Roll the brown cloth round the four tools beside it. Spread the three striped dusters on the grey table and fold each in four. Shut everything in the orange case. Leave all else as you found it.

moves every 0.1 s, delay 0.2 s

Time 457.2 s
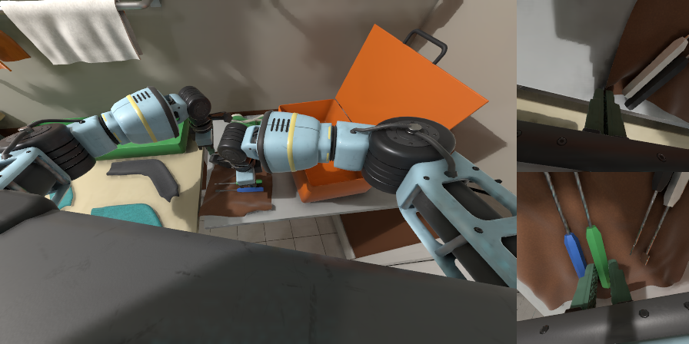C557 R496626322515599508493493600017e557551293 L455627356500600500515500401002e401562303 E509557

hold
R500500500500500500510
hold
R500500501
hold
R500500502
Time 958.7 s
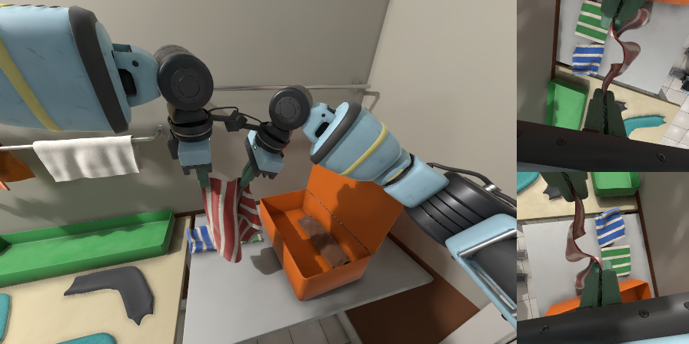C528 R489556341452586518476467591002e578544301 L469549331486596525525527407002e416498273 E496529

R496503499497499502500 L497494499498497512500
R497502499498499502500 L498496499499498508500
L499498500499499504500
R499500500 L500499500500499502500
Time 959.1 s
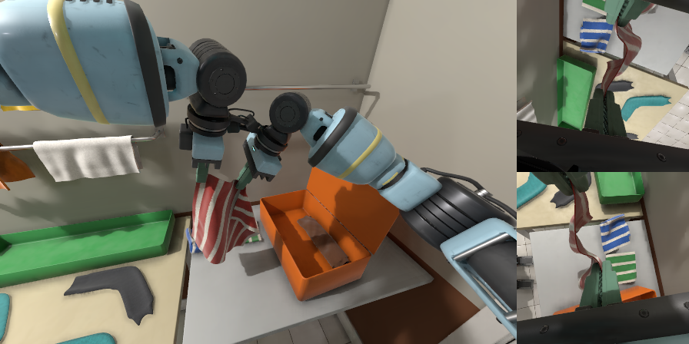C528 R487557340448584513476471593002e577545301 L467546331466592520524529408002e425496274 E495529

L500500500
hold
hold
hold
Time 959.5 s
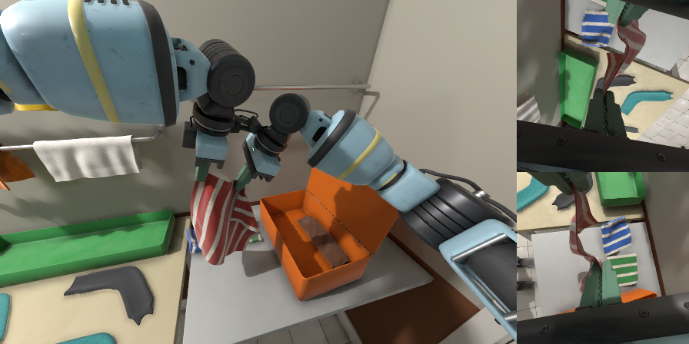C528 R487557340447584513476470592002e577546301 L467546331463591520525530408002e426496274 E495529

hold
hold
hold
hold
